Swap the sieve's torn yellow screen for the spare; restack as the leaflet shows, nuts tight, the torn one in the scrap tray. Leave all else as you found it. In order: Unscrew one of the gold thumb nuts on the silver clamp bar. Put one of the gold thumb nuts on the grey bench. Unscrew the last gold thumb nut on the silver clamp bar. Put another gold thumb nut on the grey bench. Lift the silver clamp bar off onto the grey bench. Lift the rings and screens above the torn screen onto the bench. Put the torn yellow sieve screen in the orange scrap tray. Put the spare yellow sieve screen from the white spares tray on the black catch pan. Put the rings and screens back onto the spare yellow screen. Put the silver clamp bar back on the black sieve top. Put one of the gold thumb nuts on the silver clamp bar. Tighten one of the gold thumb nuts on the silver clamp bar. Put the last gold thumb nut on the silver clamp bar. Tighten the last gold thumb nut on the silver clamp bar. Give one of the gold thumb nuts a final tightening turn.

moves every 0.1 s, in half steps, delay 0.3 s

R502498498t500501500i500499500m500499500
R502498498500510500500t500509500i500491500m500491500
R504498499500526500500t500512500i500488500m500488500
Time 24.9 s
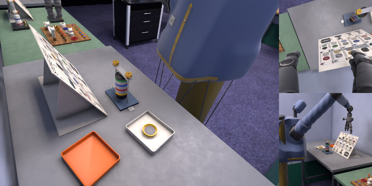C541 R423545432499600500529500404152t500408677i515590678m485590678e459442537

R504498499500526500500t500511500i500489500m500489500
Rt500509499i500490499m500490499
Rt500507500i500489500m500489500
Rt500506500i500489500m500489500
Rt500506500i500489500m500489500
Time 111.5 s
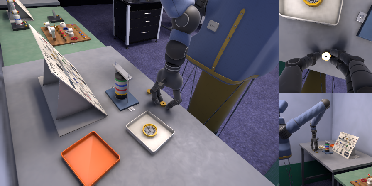C541 R542625384500600500423501564030t500473677i515525678m485525678e494466451

R475412504500528500500e503454563
R461410506502542500500e500456569
R450414507502554498500e492468572
R444424508502562498500e488478571
R438434511502568500500
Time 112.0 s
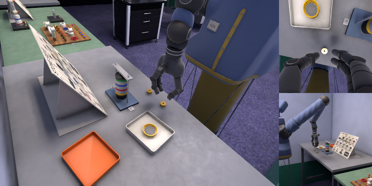C541 R539608385500600499432500573036t500470677i515528678m485528678e496455463

R434438513502570502500
R432444512502572502500
R432450512502574500500e485498550
R432456512502574500500e487500547
R432460512502574502500e486506540
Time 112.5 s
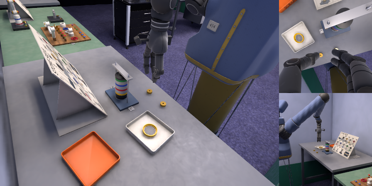C541 R522588389500600500485500599036t500470677i515528678m485528678e493449483

R431470514502576502500e481512536
R432482512502574502500e478518529
R442508510502562500500e476526515
R456530508502548500500
R477538505500528502500
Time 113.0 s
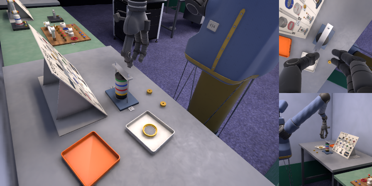C541 R502576393500600500554500584036t500470677i515528678m485528678e489450496

R494538501500510502500
R502522500
R504506499500500502500
hold
hold
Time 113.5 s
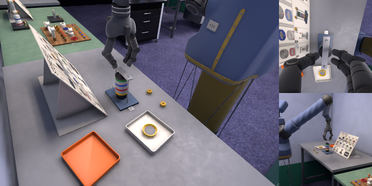C541 R491584395501600500582499558036t500470677i515528678m485528678e483457498

hold
R502512502
R503526505
R504528503
R502520500e493510491
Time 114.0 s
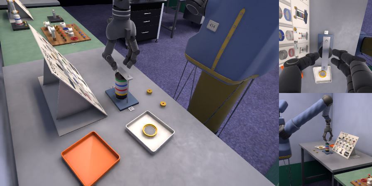C541 R492585395500600500582500558036t500470677i515528678m485528678e482458498

R502510500
hold
hold
R502498498t500504500i500496500m500495500
Rt500505500i500495500m500494500
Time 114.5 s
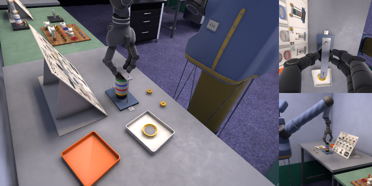C541 R492591395500600500581500558036t500470677i515528678m485528678e481460497

Rt500505500
R504498501t500505500i500495500m500494500
Rt500505500i500495500m500494500
Rt500505500i500495500m500494500
Rt500500499i500495500m500499500
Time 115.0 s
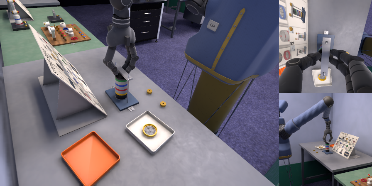C541 R492591395500600500582500558026t500475677i515524678m485523678e480460496

Rt500505498i500497499m500495498
Rt500515494i500490496m500488495
Rt500524490i500484494m500482493
Rt500526489i500482493m500480492
Ri500482493
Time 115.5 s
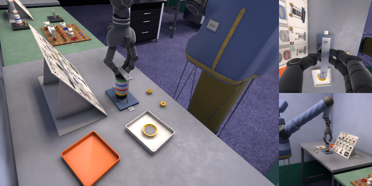C541 R492591395500600500582500558021t500477677i515520678m485519678e480460497

hold
hold
R502484500
R502470498
R504464499
R504464501
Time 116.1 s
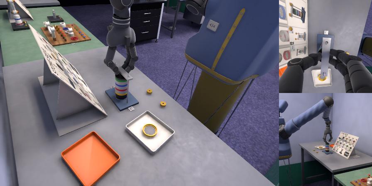C541 R492591395500600500581500558018t500479676i515520678m485519678e480460497

R508460499
R516460498
R538478501e512486498
R560500503
R576516503
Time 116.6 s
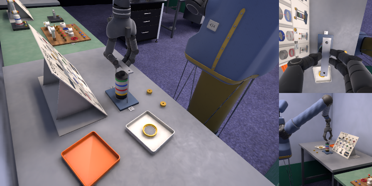C541 R492582395500600500582500558018t500479676i515520678m485519678e483456499

R582526504
R580536504e499512467
R576540503
R572548504
R566556504
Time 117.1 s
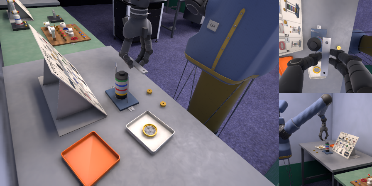C541 R508584396499600500582501558018t500479676i515520678m485519678e485455496

R556564504e489534452
R548570503e489538448
R540576502e485548449
R530578502500500500500
R518574503
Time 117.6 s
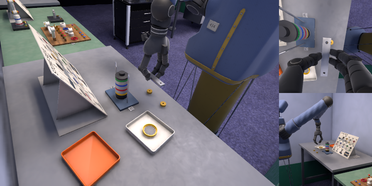C541 R526599397499600500582501558018t500479676i515520678m485519678e483460483

R510568501
R506550501e487538478
R504530501
R504512501
hold
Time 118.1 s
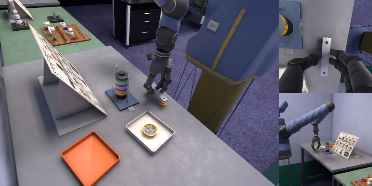C541 R533620397500600500582500558018t500479676i515520678m485519678e479474470

hold
R502498500t500518493i500486495m500485495
R502496500t500506498i500495498m500495498
Rt500499500i500501500m500501500
Rt500498500i500502500m500502500
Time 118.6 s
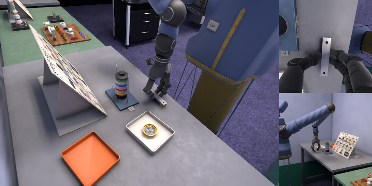C541 R533624397500600500582500558018t500479676i515520678m485519678e478477468

Rt500497500i500503500m500503500
Rt500496500i500504500m500504500
Rt500494500i500506500m500507500
Rt500496500m500505500
Ri500503500
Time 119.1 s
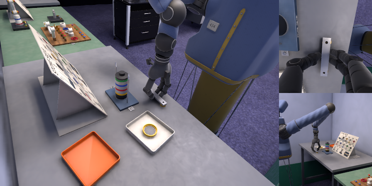C541 R533624397500600500582500558024t500476677i515522678m485522678e478476469

R502496498t500497500i500504500m500504500
R502482498t500489500i500511500m500511500
R502466500t500482500i500518500m500518500
R502446500i500515500
R498428498500498500500e515454537
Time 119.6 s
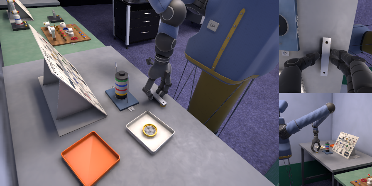C541 R533623397500600500582500558037t500470677i515529678m485529678e478476469

R488408496500494500500e519442549
R478396497502492500500e520440557
R464394495502490498500e517446563
R452402493500484498500e517454563
R439414491500480500500
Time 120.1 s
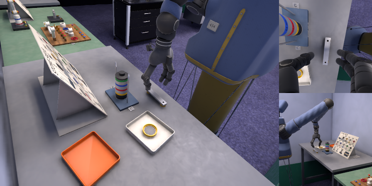C541 R531604397500600499580501560070t500453677i515545678m485545678e482465477

R427426489500478500500
R421438491502476500500
R419452490502474502500
R421472491500474502500e506490515
R425492489500476502500e501498506
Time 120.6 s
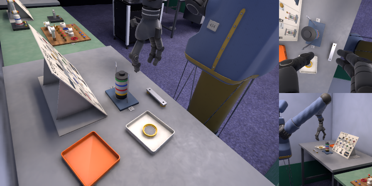C541 R514581395501600500568500573070t500453677i515545678m485545678e487453494

R442522494500482502500e489514494
R464548497500488502500
R484550498
R496540499
R504520501
